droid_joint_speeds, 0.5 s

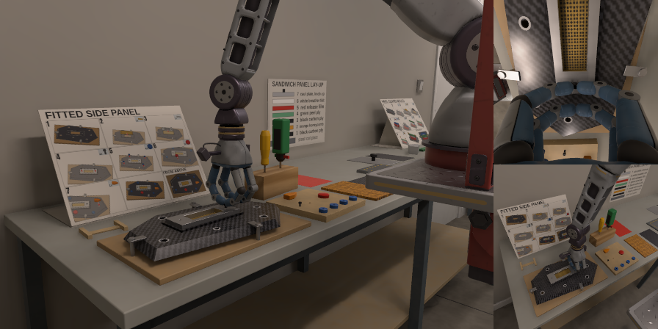R joints -30 44 118 6 19 23, 611 244 56, -2 3 -100, 100 2 -2, 4, tips 18 -10 131, 18 10 131, -18 7 130, -18 -8 130. Torso joints 544. Camera -37 820 311, 71 -68 -18, -69 -72 0

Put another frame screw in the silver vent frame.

[0.11, -0.13, 0.13, 0.00, 0.00, -0.11, 0.84, 0.000, -0.017, 0.000, 0.000, 0.019, 0.000, 0.000, 0.023, 0.003, 0.000, -0.023, 0.002, 0.000]
